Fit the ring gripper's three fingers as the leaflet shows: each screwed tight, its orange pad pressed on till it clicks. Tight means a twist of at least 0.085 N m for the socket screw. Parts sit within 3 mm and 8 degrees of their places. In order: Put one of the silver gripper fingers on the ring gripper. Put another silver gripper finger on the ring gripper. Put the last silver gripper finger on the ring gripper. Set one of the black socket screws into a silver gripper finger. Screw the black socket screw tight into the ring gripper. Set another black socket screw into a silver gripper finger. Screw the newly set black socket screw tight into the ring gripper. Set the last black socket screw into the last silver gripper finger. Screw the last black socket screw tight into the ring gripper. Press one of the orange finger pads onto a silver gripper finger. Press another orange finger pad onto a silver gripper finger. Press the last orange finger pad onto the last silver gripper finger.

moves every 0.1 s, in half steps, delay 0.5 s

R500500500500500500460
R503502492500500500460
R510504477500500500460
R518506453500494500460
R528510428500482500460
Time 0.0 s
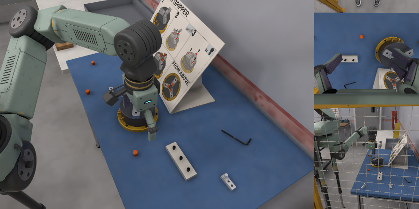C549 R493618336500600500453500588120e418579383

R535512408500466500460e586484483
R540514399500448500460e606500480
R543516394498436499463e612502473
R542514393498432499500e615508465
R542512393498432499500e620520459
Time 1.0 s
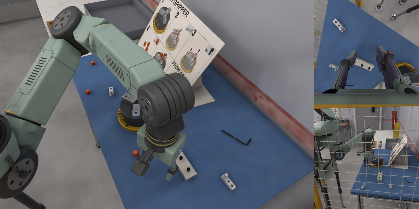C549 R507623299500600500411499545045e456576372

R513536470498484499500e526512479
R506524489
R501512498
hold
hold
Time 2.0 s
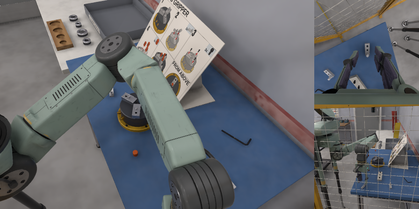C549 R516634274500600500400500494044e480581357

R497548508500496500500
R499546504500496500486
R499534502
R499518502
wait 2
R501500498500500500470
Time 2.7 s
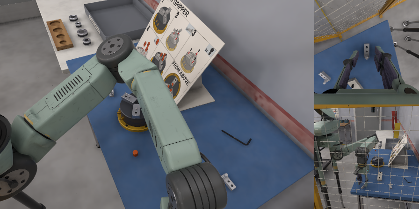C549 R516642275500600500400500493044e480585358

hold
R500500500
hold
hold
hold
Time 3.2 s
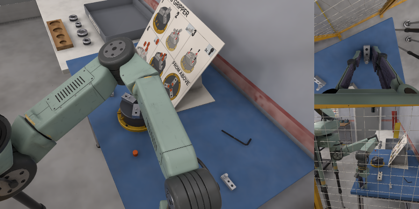C549 R516646276500600500400500492030e480586359

hold
hold
R500482500
R499462502
R495436516
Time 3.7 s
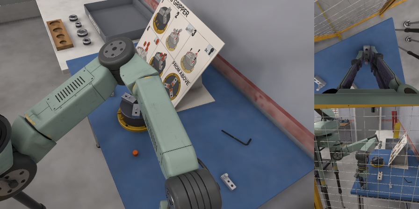C549 R516646275500600500400500492016e480586359

R487418533502502501500
R478418561
R469434590500504500500
R463454610500506500500
R459472615
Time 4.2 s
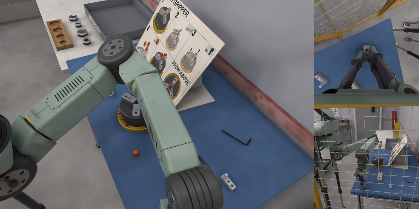C549 R516642276500600500400500492016e479584358

R458480617500504503500
R457480621502504501500e385506551
R459482620502504501500e385498538
R459480620503506502500e379488526
R460482618e388496517
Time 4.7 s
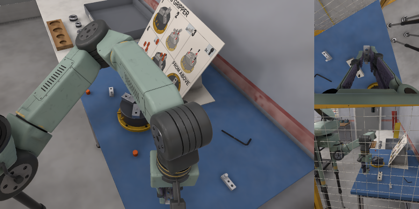C549 R510624294501600499400501495016e463580370

R460482618502504501500e388490507
R458488617502504501500e392488500
R460500611502504501500e402490493
R469522590e428510498
R482536557500502500500e459524504
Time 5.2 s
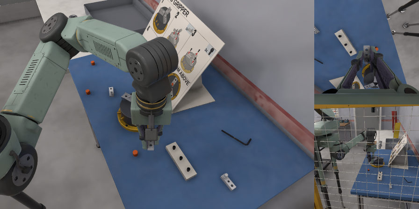C549 R498618329500600500400500500016e428583384

R491536528
R495522509
R500510500
hold
hold
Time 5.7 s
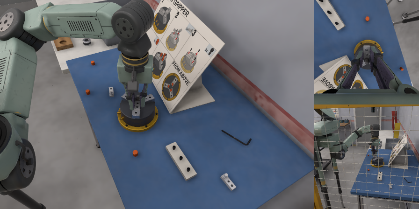C549 R489617354500600500400500502016e407582384

hold
hold
R500508500
R500514500
R500516500
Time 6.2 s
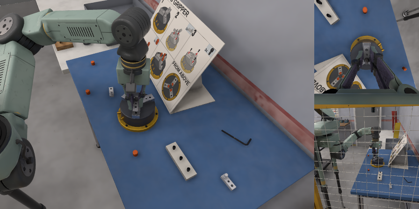C549 R488623358500600500400500503016e405586384

R500514500
R500512500
R500510500
R500508500
R500506500
hold
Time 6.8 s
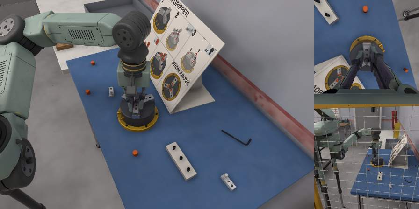C549 R488625358500600500400500503016e405587385

R500502500
hold
hold
R500502500500500500510
R500502500500500500506
hold
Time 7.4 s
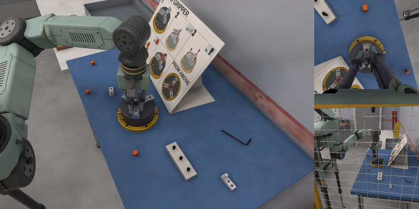C549 R488627358500600500400500503016e404588385

hold
R500492500
R500476500
R506456495
R517440488
R539448472502494501522
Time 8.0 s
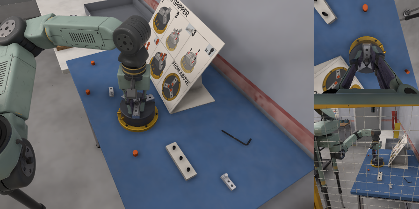C549 R488627358500600500400500503022e404588385

R567472448502486501500
R590496433500480500500
R600512426500474500500
R602520427500472500500e616488481
R600522426500472497500e617506479
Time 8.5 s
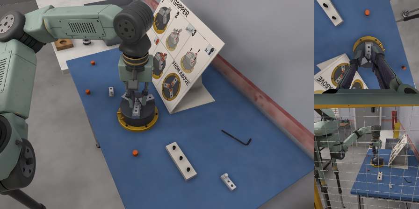C549 R490617356500600500400500502022e407584384

R601524424500472497500e614504469
R600522426500472497500e607498459
R600522426500472497500e614520457
R603524425500472497500e615526449
R602528427500474497500
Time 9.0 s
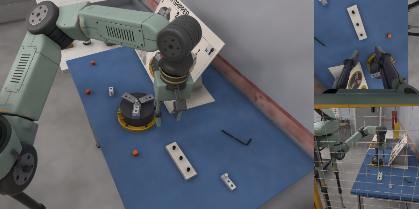C549 R514618338499600500402499482044e433574379

R599530427501474498500
R586538437501478498500
R564546453500486497500
R537542475
R516530489500498497500
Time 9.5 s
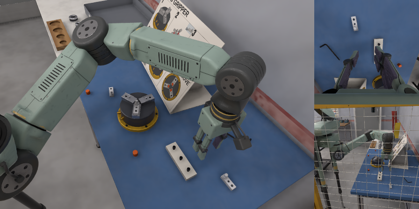C549 R544625316499600500411499455044e469578365

R504518498
hold
hold
hold
hold
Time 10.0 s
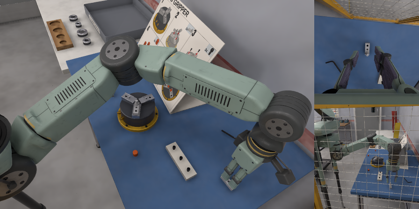C549 R558633305499600500416499446044e482582354

hold
R495516504500502500500
R491532505500504500500
R491546505500504500500
R492546504500504500486
R496534502
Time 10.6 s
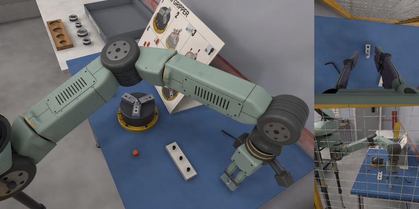C549 R558635305500600500416500445044e483583354

R499518502
hold
hold
R500500500500500500470
hold
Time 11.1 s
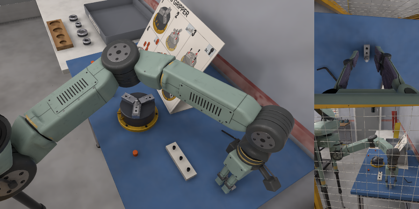C549 R556645307500600500415500448039e482587358

hold
hold
hold
hold
hold
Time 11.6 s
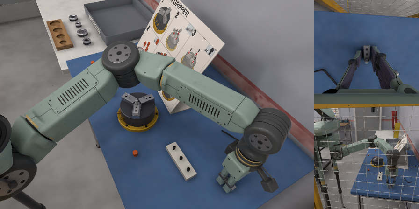C549 R556646307500600500415500448023e482588358

hold
R500482500
R499460502500498500500
R489432511500492500500
R474414528500480500500
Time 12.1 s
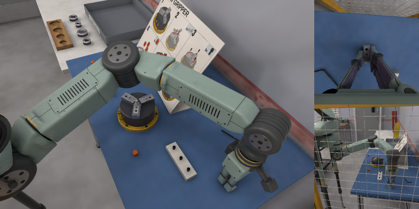C549 R556646307500600500415500448016e482588358

R451418551500462500500
R432434572500446500500
R422458581499438502500e416492559
R417474585499438502500e412504561
R416482589500438503500
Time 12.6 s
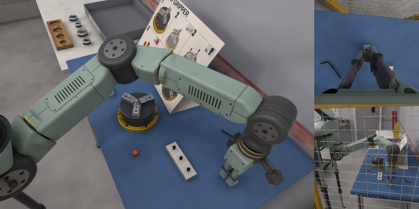C549 R554635308500600500417500445016e480584358

R413480590500438503500
R413480590500436503500
R412480591499434502500e398508535
R412482591499436502500e400518532
R413484590499438502500e398506518
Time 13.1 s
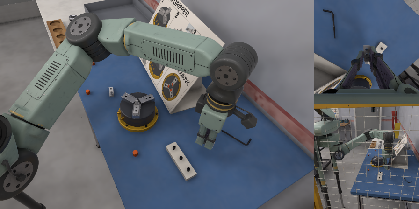C549 R533621330501600500459501409016e454576373

R413488590500438503500e397494506
R416498587500440503500
R435520568500460503500
R457538546502480501500
R480536523500492500500
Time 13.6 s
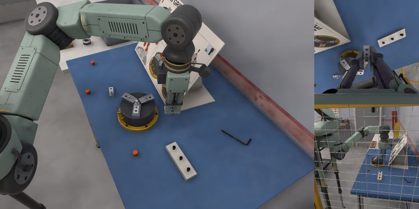C549 R513616352501600500511500401016e432576380

R492524507
R499510502
hold
R500500500
hold
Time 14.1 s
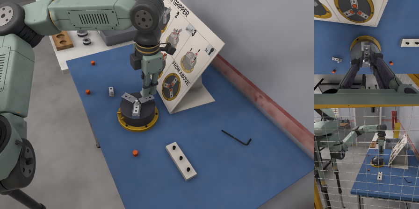C549 R496620370500600500547500412016e409577382

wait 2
R500508500
R500514500
R500516500
R500512500
R500512500
R500510500
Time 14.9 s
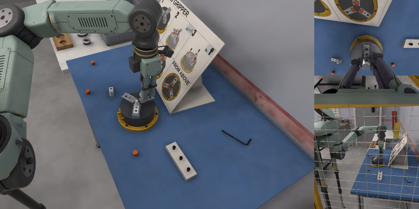C549 R495622370500600500547500412016e407579382

R502510501
R502508501
hold
hold
R500502500500500500510
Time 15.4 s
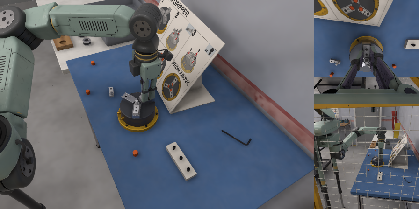C549 R495626370500600500547500412016e407580383

R500502500500500500506
hold
hold
R500498500
R500486500
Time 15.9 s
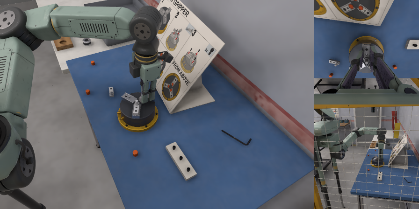C549 R495627370500600500547500412016e407581383

R500470500
R495450504500498500500
R484440511500492500522
R462454526502472501500
R440482542500448500500
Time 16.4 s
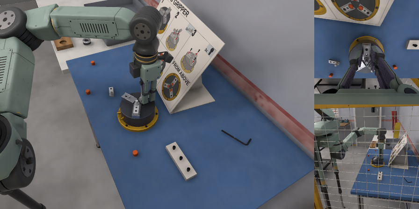C549 R495627370500600500547500412022e407581383

R424504553500430500500e426516488
R420518555500422500500e426530491
R421530557499418502500e425518483
R422534556499418502500e425504473
R425544551502420501500
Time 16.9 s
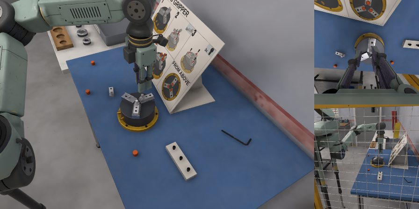C549 R490616374500600500559500420031e404575380

R437552542502426501500
R456556531500446500500
R477552517500470500500
R491536505502488501500
R497520500
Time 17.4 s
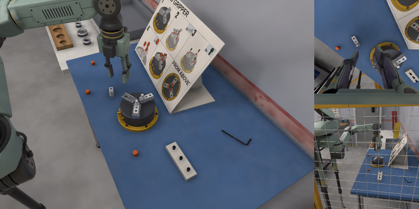C549 R469622389500600499598500479044e383579375

R500508500500500500500
hold
hold
hold
hold
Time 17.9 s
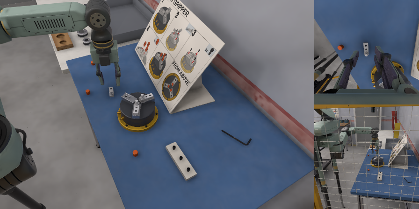C549 R461634394500600500599500514044e374581371

R500516497500496500500
R499534494500492500500
R499546494500490500500
R498544496500492500486
R498530499
R500516500
hold
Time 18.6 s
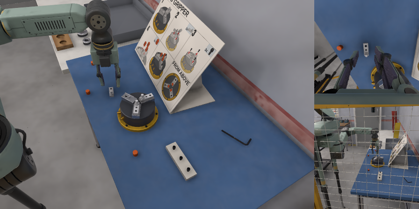C549 R461636394500600500599500515044e373582372

R500502500
R500500500500500500470
hold
hold
hold
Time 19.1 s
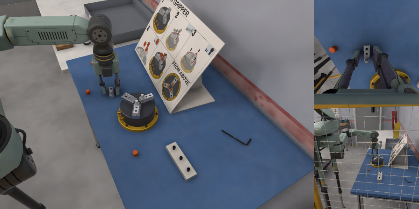C549 R460645393500600500598500521030e373585372

hold
hold
hold
hold
R500486500
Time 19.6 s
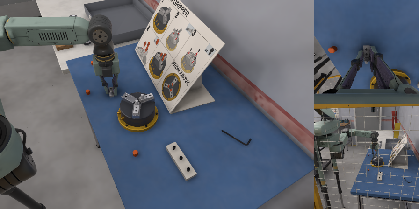C549 R460645393500600500598500520016e373585372

R500468500500498500500
R502442497500490500500
R509420489500478500500e512466491
R521408476500460500500e524472501
R535408464499446502500e536480512
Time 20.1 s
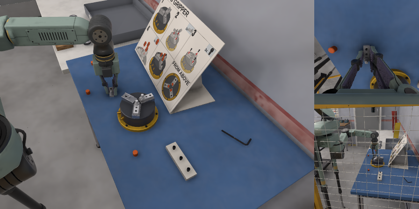C549 R460645393500600500598500520016e373585372

R551422446499438502500e552492525
R561442434499436502500e560492526
R565470429500440500500e563496526
R562492432500446500500e562500525
R547518448498462499500e545506520
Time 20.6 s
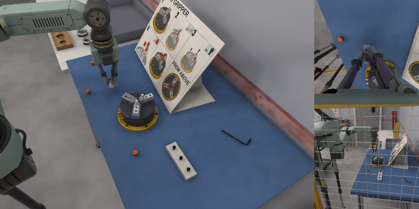C549 R463629391501600500593499536016e375579371

R525534471498480499500e519510512
R509530489498492499500
R502518497
R500508500
hold
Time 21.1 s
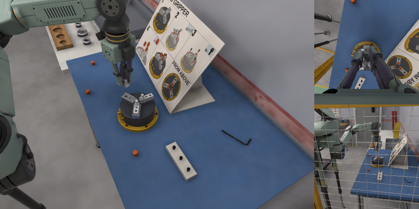C549 R479617373500600501558500582016e392576378

hold
hold
hold
R502508501
R502516501
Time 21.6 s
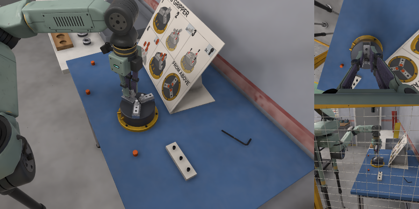C549 R481622370500600500553500585016e393578379

R500516500
R500512500
R500510500
R500510500
R500510500
R500506500
R500504500
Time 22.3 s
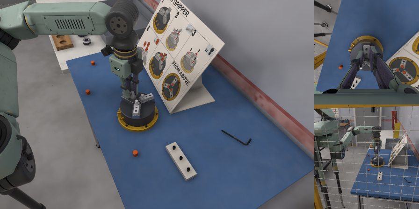C549 R481625371500600500553500585016e393579379

hold
hold
R500502500500500500510
R500502500500500500506
hold
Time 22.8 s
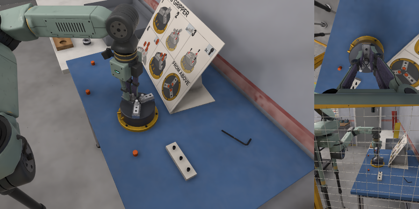C549 R481627371500600500553500585016e392580379

hold
R500492500
R500476500
R502458497
R510442490
R528446471500510500506
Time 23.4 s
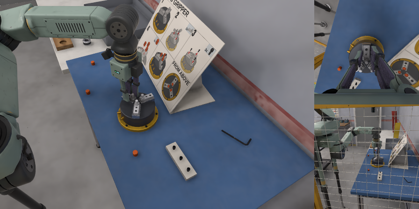C549 R481627371500600500553500585022e392580379

R550468448500524500500
R569494427500536500500e586490513
R579512417500542500500e599500516
R580524415500544500500e604504512
R580528415500546500500e608504504
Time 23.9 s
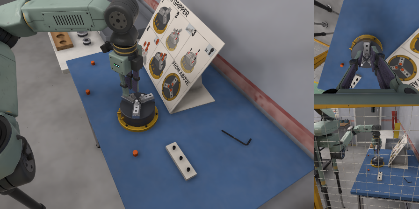C549 R482619370500600500553500585022e394576378

R578532418498544499500e604510499
R577542420498544499500e602518495
R560550438498536499500e582522495
R540552458500524497500e554524499
R520544480
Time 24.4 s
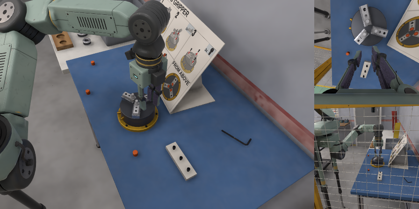C549 R501618349499600500579500561028e422573380

R508530493
R500514500500500500500
hold
R500502500
hold
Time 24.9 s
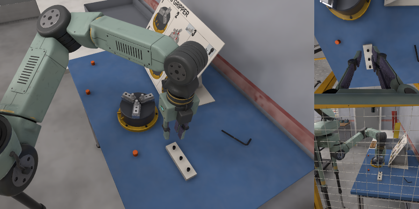C549 R516629333499600500594501534028e440577379

R500500500
hold
hold
hold
R500514503500500500491
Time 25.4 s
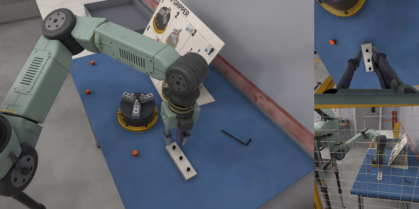C549 R517633332500600500594500533028e441579380

R500530503
R500538503
R500538503
R500526503
R500514500
R500504500
hold
